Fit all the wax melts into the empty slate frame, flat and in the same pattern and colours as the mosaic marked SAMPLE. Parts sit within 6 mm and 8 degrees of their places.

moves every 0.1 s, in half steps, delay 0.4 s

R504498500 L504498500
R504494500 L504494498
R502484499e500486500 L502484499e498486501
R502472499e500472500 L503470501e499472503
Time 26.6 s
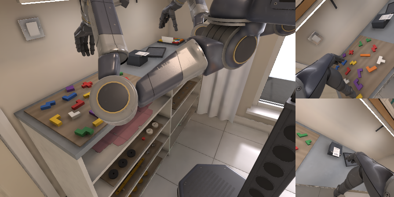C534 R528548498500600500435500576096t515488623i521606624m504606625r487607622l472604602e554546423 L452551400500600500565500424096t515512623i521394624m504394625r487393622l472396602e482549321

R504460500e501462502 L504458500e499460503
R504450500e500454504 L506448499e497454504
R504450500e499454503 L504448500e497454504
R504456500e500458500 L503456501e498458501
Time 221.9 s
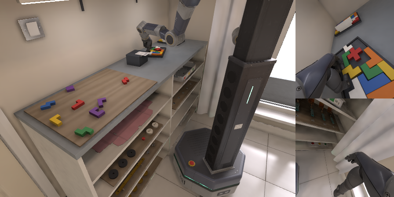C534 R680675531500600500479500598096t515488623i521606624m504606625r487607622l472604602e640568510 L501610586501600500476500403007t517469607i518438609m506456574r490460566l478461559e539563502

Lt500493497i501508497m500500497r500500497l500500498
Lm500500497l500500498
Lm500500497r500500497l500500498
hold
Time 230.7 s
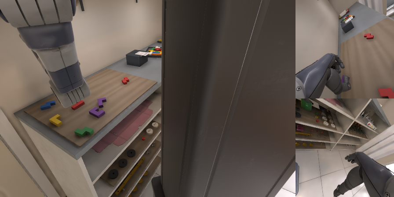C534 R584675383500600500479500598096t515488623i521606624m504606625r487607622l472604602e544568362 L406586435500600499469499405016t517475606i517432608m507456574r490460566l478461560e440560357

L562534417500516500500
L561534415499516498500
L561530415499516498500
L560524417499516498500
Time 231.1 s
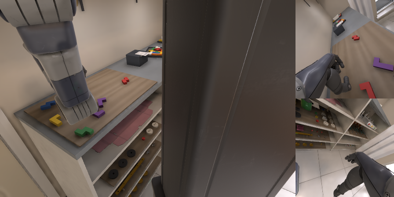C534 R584675383500600500479500598096t515488623i521606624m504606625r487607622l472604602e544568362 L415591424500600500462500407017t517475606i517431608m507456574r490460566l478461560e447567346

L554524427500514500500
L544526439500512500500
L528522457499508498500
L517516476499504498500
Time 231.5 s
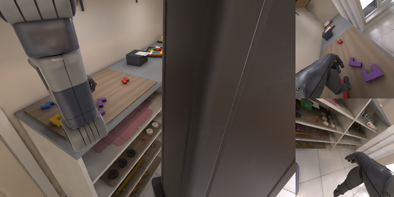C534 R584675383500600500479500598096t515488623i521606624m504606625r487607622l472604602e544568362 L429598405500600500451500413017t517475606i517431608m507456574r490460566l478461560e457572327

L507510488
hold
hold
hold
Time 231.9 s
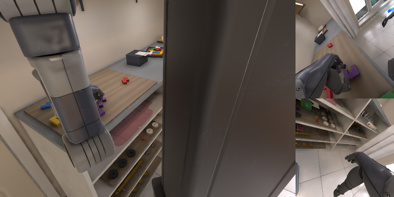C534 R584675383500600500479500598096t515488623i521606624m504606625r487607622l472604602e544568362 L439604392500600500443500418017t517475606i517431608m507456574r490460566l478461560e464572313

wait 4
L498510492500502500500
L496522487
L497526488
L499522494
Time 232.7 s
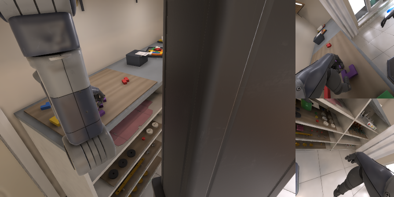C534 R584675383500600500479500598096t515488623i521606624m504606625r487607622l472604602e544568362 L440605391500600500443500418017t517475606i517431608m507456574r490460566l478461560e465572311

L499514498
L499508498
hold
hold
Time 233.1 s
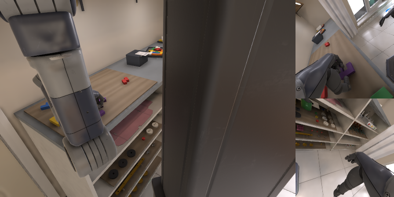C534 R584675383500600500479500598096t515488623i521606624m504606625r487607622l472604602e544568362 L439609389500600500442500418017t517475606i517431608m507456574r490460566l478461560e465571310

hold
Lt500495500i500505500
hold
Li500505500
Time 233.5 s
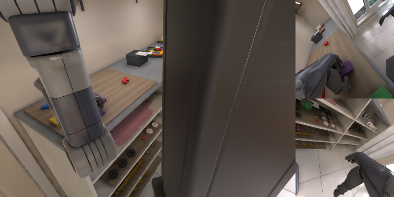C534 R584675383500600500479500598096t515488623i521606624m504606625r487607622l472604602e544568362 L439611389500600500442500418017t517475606i517431608m507456574r490460566l478461560e466571310

Li500505500
Lt500499500i500505500
Lt500498500i500505500
Lt500501500i500501500
Lt501498498i501503498m500500499r500500499l500500499
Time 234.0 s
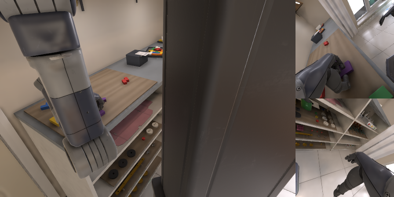C534 R584675383500600500479500598096t515488623i521606624m504606625r487607622l472604602e544568362 L439611389500600500442500418010t517471606i518435608m507456574r490460566l478461560e466571310

Lt501495497i501505496m500500497r500500497l501500497
Lt501493497i501507496
L502488499m500500497r500500497l501499497
L502468499t500493497i502509496m500500497r500500497l501499497
